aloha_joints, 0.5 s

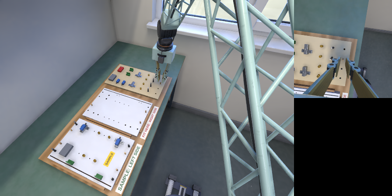R joints -30 47 95 0 38 30, 752 419 81, 0 1 -100, 0 -100 -1, 22. Torso joints 126. Camera 51 239 750, 59 24 -78, 38 -93 0
[-0.524, 0.826, 1.650, 0.008, 0.664, 0.517, 0.12, 0.126]

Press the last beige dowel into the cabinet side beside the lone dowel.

[-0.526, 0.847, 1.657, 0.005, 0.634, 0.522, 0.12, 0.126]
